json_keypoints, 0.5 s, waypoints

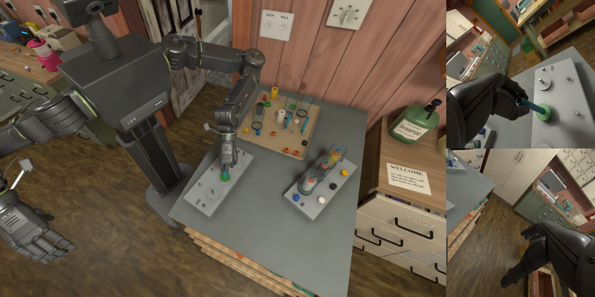R 323 -383 1173, 0 0 -100, 100 0 0, 81, tips 13 -10 103, 18 89 104, 3 90 105, -11 90 102, -24 88 86. L 427 78 987, 4 -2 -100, -64 77 -4, 6, tips 12 -28 105, 21 -48 105, 5 -44 106, -9 -36 47, -18 -35 43. Base. Camera 697 -198 1651, -41 41 -81, 75 67 -4
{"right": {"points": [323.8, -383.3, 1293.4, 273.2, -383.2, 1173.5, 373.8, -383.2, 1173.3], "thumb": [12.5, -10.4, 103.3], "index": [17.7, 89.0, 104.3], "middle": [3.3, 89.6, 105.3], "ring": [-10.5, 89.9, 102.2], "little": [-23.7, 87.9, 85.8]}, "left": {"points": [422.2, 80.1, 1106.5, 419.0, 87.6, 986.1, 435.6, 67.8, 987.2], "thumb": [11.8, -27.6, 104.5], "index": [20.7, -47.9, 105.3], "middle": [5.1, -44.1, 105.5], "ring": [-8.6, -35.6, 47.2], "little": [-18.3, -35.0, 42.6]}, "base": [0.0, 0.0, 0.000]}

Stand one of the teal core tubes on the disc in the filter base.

{"right": {"points": [323.8, -382.8, 1293.6, 273.2, -382.7, 1173.7, 373.8, -382.7, 1173.5], "thumb": [12.5, -10.3, 103.3]}, "left": {"points": [437.9, 106.5, 1136.5, 429.9, 120.8, 1015.9, 456.1, 89.5, 1017.4], "thumb": [12.1, -20.6, 104.6], "index": [19.9, -56.5, 105.5], "middle": [5.1, -54.8, 105.5], "ring": [-8.6, -34.6, 49.2], "little": [-17.6, -34.0, 43.4]}, "base": [-0.1, 0.2, 0.000]}
